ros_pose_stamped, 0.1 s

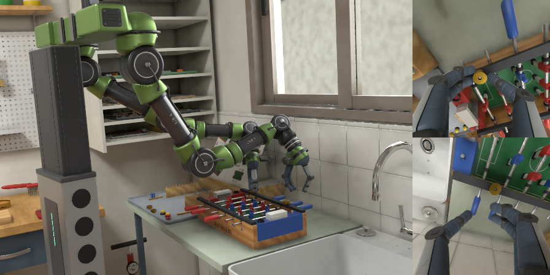R 601 -396 157, 0 0 -100, -22 98 0, 31, tips 0 -25 146, 12 24 146, -12 24 147. L 600 -159 116, -2 -2 -100, -62 -79 3, 22, tips 0 20 144, 12 -19 146, -12 -21 145. Base. Camera -653 -1521 589, 60 79 -13, 79 -61 -7
right_pose: {position: {x: 0.6007, y: -0.3963, z: 0.1568}, orientation: {x: -0.112, y: 0.994, z: 0.000, w: 0.001}}
right_gripper: {position: 0.0313}
right_thumb: {thumb_x: 0.0000, thumb_y: -0.0249, thumb_z: 0.1457}
right_index: {index_x: 0.0115, index_y: 0.0236, index_z: 0.1461}
right_middle: {middle_x: -0.0115, middle_y: 0.0236, middle_z: 0.1466}
left_pose: {position: {x: 0.6000, y: -0.1585, z: 0.1159}, orientation: {x: 0.945, y: -0.326, z: -0.004, w: 0.014}}
left_gripper: {position: 0.0223}
left_thumb: {thumb_x: 0.0000, thumb_y: 0.0195, thumb_z: 0.1444}
left_index: {index_x: 0.0115, index_y: -0.0191, index_z: 0.1462}
left_middle: {middle_x: -0.0115, middle_y: -0.0206, middle_z: 0.1453}
base: {forward: 0.0000, left: 0.0000, turn_left: 0.000}

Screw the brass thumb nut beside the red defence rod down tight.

right_pose: {position: {x: 0.6007, y: -0.3963, z: 0.1569}, orientation: {x: -0.112, y: 0.994, z: -0.001, w: 0.001}}
right_gripper: {position: 0.0316}
right_thumb: {thumb_x: 0.0000, thumb_y: -0.0246, thumb_z: 0.1455}
right_index: {index_x: 0.0115, index_y: 0.0228, index_z: 0.1460}
right_middle: {middle_x: -0.0115, middle_y: 0.0236, middle_z: 0.1465}
left_pose: {position: {x: 0.6000, y: -0.1583, z: 0.1165}, orientation: {x: 0.981, y: -0.193, z: -0.003, w: 0.013}}
left_gripper: {position: 0.0222}
left_thumb: {thumb_x: 0.0000, thumb_y: 0.0189, thumb_z: 0.1442}
left_index: {index_x: 0.0115, index_y: -0.0190, index_z: 0.1461}
left_middle: {middle_x: -0.0115, middle_y: -0.0198, middle_z: 0.1460}
base: {forward: -0.0002, left: 0.0000, turn_left: 0.000}
